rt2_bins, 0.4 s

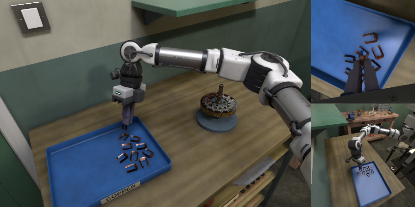R 722 261 97, -20 23 -95, 65 -69 -31, 7. Base. Camera 202 284 522, 79 -18 -58, -26 -97 -5

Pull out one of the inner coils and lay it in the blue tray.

0 127 153 91 143 146 129 255 128 128 128
